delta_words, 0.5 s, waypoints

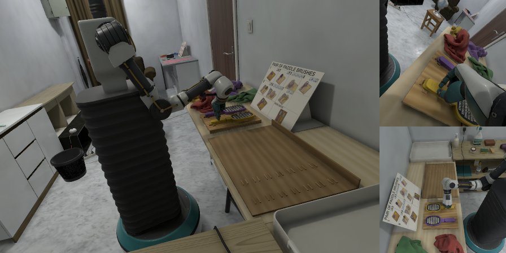R 91 467 1066, 1 100 1, -19 -1 98, 0, tips 15 37 124, 17 55 125, 6 43 74, -10 40 66, -21 39 60. Base. Camera 525, -6 42 90, 99 14 0

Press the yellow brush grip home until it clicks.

R left 1 down 13 near 3 tipaway 0t500500500i499502501m500500500l500500500 B500500500
